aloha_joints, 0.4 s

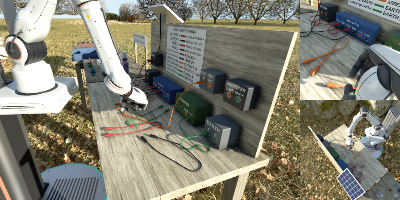R joints 18 34 127 -91 -52 77, 469 53 45, -25 31 -92, 78 63 0, 9, tips 24 45 155, 25 89 157, 9 61 104, -14 58 93, -30 55 84. Torso joints 591. Base. Camera 520 -806 495, 6 91 -42, 100 -7 0
[0.321, 0.595, 2.217, -1.589, -0.910, 1.340, 0.07, 0.024, 0.045, 0.155, 0.025, 0.089, 0.157, 0.009, 0.061, 0.104, -0.014, 0.058, 0.093, -0.030, 0.055, 0.084, 0.591, 0.000, 0.000, 0.000]

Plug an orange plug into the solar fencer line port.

[0.316, 0.618, 2.186, -1.638, -0.938, 1.380, 0.07, 0.024, 0.045, 0.155, 0.024, 0.089, 0.157, 0.008, 0.062, 0.105, -0.014, 0.058, 0.093, -0.030, 0.055, 0.084, 0.591, 0.000, 0.000, 0.000]
